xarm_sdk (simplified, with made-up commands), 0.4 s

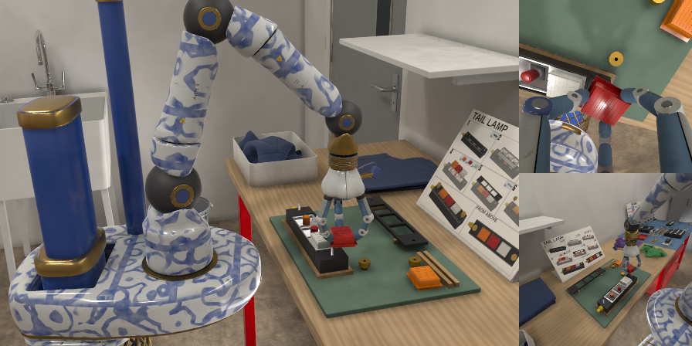R 406 35 112, 1 -1 -100, 4 -100 1, 47, tips 0 -32 146, 28 15 146, -28 15 146. Base. Camera 243 -1056 676, -1 93 -36, 100 0 -3
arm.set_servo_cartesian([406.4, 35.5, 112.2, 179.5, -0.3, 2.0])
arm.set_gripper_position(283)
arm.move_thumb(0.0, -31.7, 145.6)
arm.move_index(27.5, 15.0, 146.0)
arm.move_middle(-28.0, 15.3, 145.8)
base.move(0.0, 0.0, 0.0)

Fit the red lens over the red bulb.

arm.set_servo_cartesian([369.1, 131.3, 111.5, 180.0, 0.1, 11.9])
arm.set_gripper_position(196)
arm.move_thumb(0.0, -24.0, 143.4)
arm.move_index(15.0, 8.8, 141.7)
arm.move_middle(-15.3, 9.4, 141.8)
base.move(0.1, 0.0, 0.0)
